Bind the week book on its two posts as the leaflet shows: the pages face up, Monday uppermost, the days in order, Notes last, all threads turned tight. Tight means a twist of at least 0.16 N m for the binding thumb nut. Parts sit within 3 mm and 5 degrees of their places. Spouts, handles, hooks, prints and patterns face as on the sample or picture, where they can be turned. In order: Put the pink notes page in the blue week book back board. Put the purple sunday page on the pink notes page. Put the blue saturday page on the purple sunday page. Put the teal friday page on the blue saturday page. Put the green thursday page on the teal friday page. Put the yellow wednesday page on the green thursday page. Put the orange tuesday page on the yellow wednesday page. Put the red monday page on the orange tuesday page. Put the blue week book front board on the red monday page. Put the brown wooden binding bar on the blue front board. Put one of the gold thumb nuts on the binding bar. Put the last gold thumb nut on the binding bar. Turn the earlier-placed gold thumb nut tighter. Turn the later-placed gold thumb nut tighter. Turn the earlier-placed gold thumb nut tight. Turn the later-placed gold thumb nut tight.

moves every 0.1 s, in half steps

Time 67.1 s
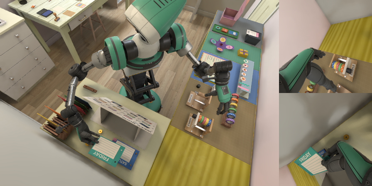C561 R449705282589517458467587464000t516541623i521552626m504552624r488551620l472549609e404696394 L610673329500600500461500592096t515512623i521394624m504394625r487393622l472396602e620689402

R566532492539500490500
R573528496538502495500
R574526498535502498500
R563526502530502498500t504538477i497474486m501493496
R544524503520502498500
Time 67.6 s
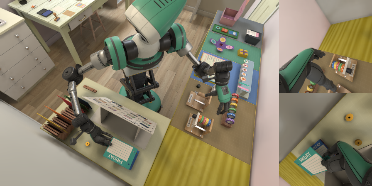C561 R468714281590525464471596495000t516541623i521552626m504552624r488551621l472549609e402687380 L610673329500600500461500592096t515512623i521394624m504394625r487393622l472396602e620689402

R524518502511500499500
R510508500
hold
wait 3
R502504501503504503500
R503508503505506507500
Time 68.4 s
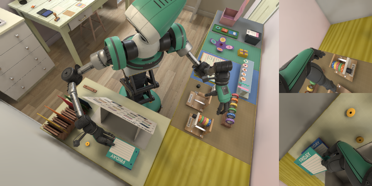C561 R470716281589527464471596499000t516541623i522552626m504552624r488551621l472549609e402685377 L610673329500600500461500592096t515512623i521394624m504394625r487393622l472396602e620689402

R504514501505506507500
R503518500505504504500
R500518500503502503500e498490493
R500518500
R500516500
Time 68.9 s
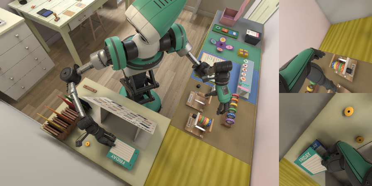C561 R470721281587531462467595503000t516541623i522552626m504552624r488551621l472549609e401683376 L610673329500600500461500592096t515512623i521394624m504394625r487393622l472396602e620689402

R500512500
R499508502
hold
Rt504538478m500493497r500498500
hold
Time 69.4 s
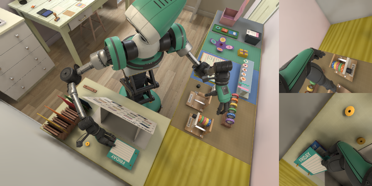C561 R470723281587531462468595503000t516541623i522552626m504552624r488551621l472549609e401683376 L610673329500600500461500592096t515512623i521394624m504394625r487393622l472396602e620689402

Rt502530485i497480490m500495498r500499500
R502500501502500501500t501511496i499493497m501498499
R503500500502500504500t500499500i500501500m501500500r500500499
R501500498502500504500i499502500m500501500r500501499l500502500
R501500498503500505500t500499500i500502500m500502500r500502500l500503500
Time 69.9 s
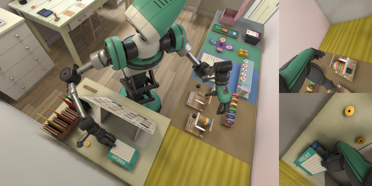C561 R470723281587533463466594504000t516538624i522554626m504553625r487552621l472549609e401682375 L610673329500600500461500592096t515512623i521394624m504394625r487393622l472396602e620689402

R503502500503500505500t500499499i500502499m500503499r500503500l500504500
R503502500502500507500t500496500i500505500m500505500r500506500l499505500
R502502501502500507500t500495500i500506499r500506500l500509500
R502500501503498505500t500497501i499504500m500503501
R503500500504496508500i499501500r500502501l500506500
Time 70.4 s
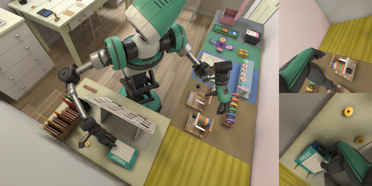C561 R471724281585538464461592506009t515535624i522560625m504558625r487558621l472557609e401678372 L610673329500600500461500592096t515512623i521394624m504394625r487393622l472396602e620689402

R503502500505492512500m500501500l501503500
R500500497506488515500i500499500m500501500
R494500501507486516500
R479500506505490512500t499500500
R469498516502494507500e490472510
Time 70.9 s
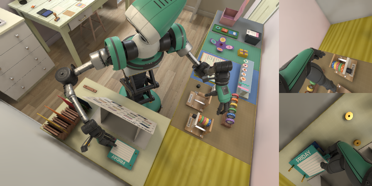C561 R470724281582550474450586507011t515534625i521560626m504560625r487560622l473561609e401671367 L610673329500600500461500592096t515512623i521394624m504394625r487393622l472396602e620689402

R461496522e487502528
R461488522502498501500
R462478518
R469464513500500500500
R464448512494500501500
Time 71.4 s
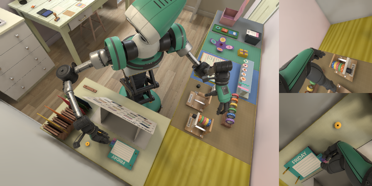C561 R460720286582552475448585507011t515534625i521560625m504560625r487560622l473561609e399676375 L610673329500600500461500592096t515512623i521394624m504394625r487393622l472396602e620689402

R457432514492498501500
R444420518486496501500
R438410522482496503500
R433410525478496505500
R433410531476496507500e502524538
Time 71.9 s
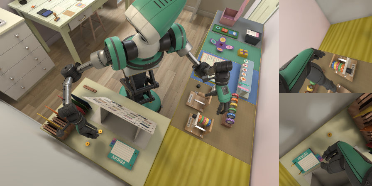C561 R446700291581550470446584494011t515534625i521560625m504560625r487560622l473561609e400685384 L610673329500600500461500592096t515512623i521394624m504394625r487393622l472396602e620689402

R433416538472498508500
R434422546467498512500
R434436552464498512500
R436448556461498512500
R433464559461498512500
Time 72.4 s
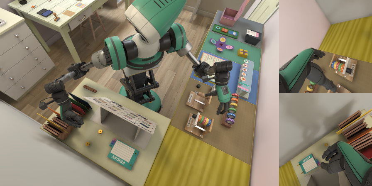C561 R428682303577547457439574471011t515534625i521560625m504560625r487560622l473561609e403695397 L610673329500600500461500592096t515512623i521394624m504394625r487393622l472396602e620689402

R429474561461498512500e539554566
R422486563461496512500e545552565
R416494565461496512500
R409502567463496511500
R407508569464494509500
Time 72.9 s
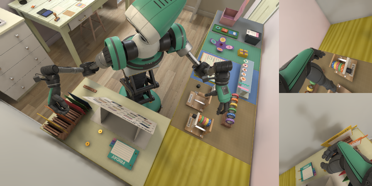C561 R407678319574538444433552447011t515534625i521560625m504560625r487560622l473561609e415709412 L610673329500600500461500592096t515512623i521394624m504394625r487393622l472396602e620689402

R409516570465492508500
R410520571467492506500
R414524577467492506500
R418528581468490507500
R427538583468490507500
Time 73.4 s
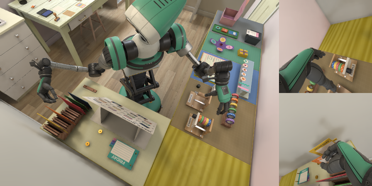C561 R385684338576525440435530430011t515534625i521560625m504560625r487560622l473561609e424715415 L610673329500600500461500592096t515512623i521394624m504394625r487393622l472396602e620689402

R434546583469490506500
R447562581471490507500
R460576571472488506500e509500515
R477594559476490504500e514502521
R492602548481492505500e517504517
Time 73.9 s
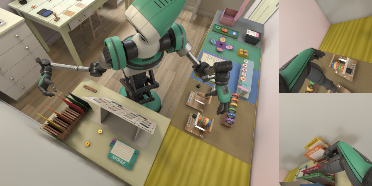C561 R372701357580513442441507420011t515534625i521560625m504560625r487560622l473561609e427716418 L610673329500600500461500592096t515512623i521394624m504394625r487393622l472396602e620689402

R507604532485496503500e522506521
R519596518487496503500e523508513
R523574506493498502500e522512505
R524544496496498502500
R515518494
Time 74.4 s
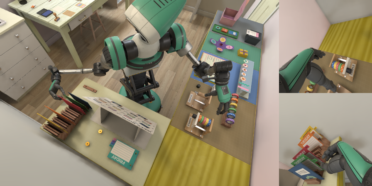C561 R377722361582509443443498418011t515534625i521560625m504560625r487560622l473561609e433719420 L610673329500600500461500592096t515512623i521394624m504394625r487393622l472396602e620689402

R507504498
hold
hold
R508498496501500498500
R516498490
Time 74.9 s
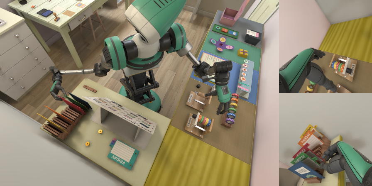C561 R379722361582509444443498418011t515534625i521560625m504560625r487560622l473561609e434719420 L610673329500600500461500592096t515512623i521394624m504394625r487393622l472396602e620689402

R524500486
R528500484498500499500
R530500486
R530500486
R527498486
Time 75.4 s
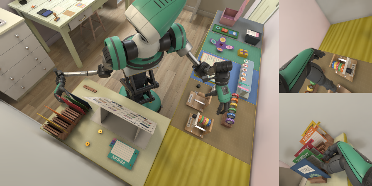C561 R386722357582508444444498418011t515534625i521560625m504560625r487560622l473561609e441722420 L610673329500600500461500592096t515512623i521394624m504394625r487393622l472396602e620689402

R523498488
hold
R504500498
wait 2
Rt500506500i500495500m500496500r500495500l500496500
hold
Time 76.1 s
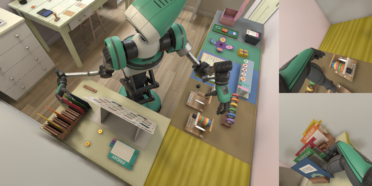C561 R388722355582508444443498418009t515535625i521559626m504559625r487559622l473561609e443723420 L610673329500600500461500592096t515512623i521394624m504394625r487393622l472396602e620689402

Rt500506500i500494500m500495500r500495500
Rt500505500i500494500m500495500r500495500l500496500
R500500500499500502500t500501499m500495500l500496500
R500500500496500505500t501509497i500495498m500499499r500495500l500494500
R500500500495500503500t503526488i499488494m500496497r501496498
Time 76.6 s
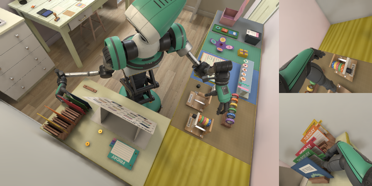C561 R388722355582509443444496418000t515538625i521553626m504553626r487552622l472554609e443724419 L610673329500600500461500592096t515512623i521394624m504394625r487393622l472396602e620689402

Rt505540478i498482490m501493495r501494497
R500500500t506542475i498478488m501490495r501493497
Ri497477488r501494497
Rt505539476r501493497
R493496502r502493497
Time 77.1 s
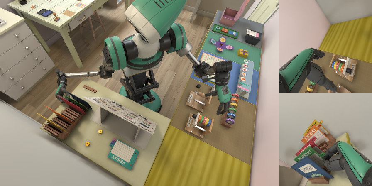C561 R388722355582508443444495418000t515542624i522554626m505553625r487552622l472551609e443724419 L610673329500600500461500592096t515512623i521394624m504394625r487393622l472396602e620689402

R482490509
R476478514
R475464515
R480456512
R488450508
